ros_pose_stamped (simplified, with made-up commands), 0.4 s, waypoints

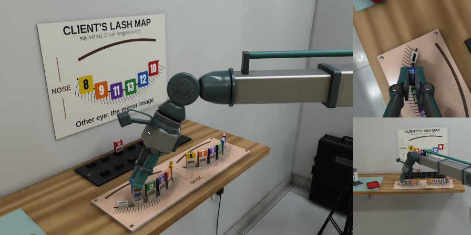R 699 660 66, 19 46 -87, 92 -38 0, 8. Camera 215 1049 461, 63 -68 -37, -73 -68 -1
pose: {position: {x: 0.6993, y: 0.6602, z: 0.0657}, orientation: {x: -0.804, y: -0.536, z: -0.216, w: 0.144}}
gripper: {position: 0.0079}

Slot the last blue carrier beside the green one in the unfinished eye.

pose: {position: {x: 0.6992, y: 0.6601, z: 0.0499}, orientation: {x: -0.804, y: -0.536, z: -0.216, w: 0.144}}
gripper: {position: 0.0000}
